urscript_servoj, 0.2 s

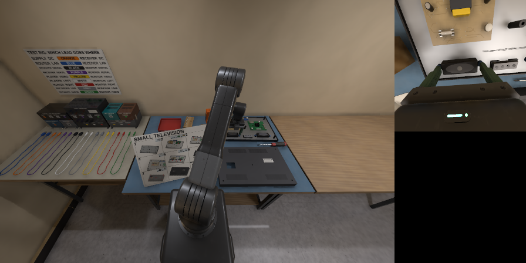R joints 20 62 67 0 50 -19, 605 -270 45, 0 0 -100, -2 -100 0, 94. Torso joints 513. Base. Head 0 45. Camera -87 -1 757, 71 0 -71, 0 -100 0
servoj([0.3527, 1.0873, 1.1741, 0.0014, 0.8764, -0.3291])
rq_move(36)
set_torso([0.513])
set_base([0.000, 0.000, 0.0000])
set_head([0.0010, 0.7852])

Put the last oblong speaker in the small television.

servoj([0.3507, 1.0914, 1.1755, 0.0008, 0.8728, -0.3266])
rq_move(18)
set_base([0.000, 0.000, 0.0003])
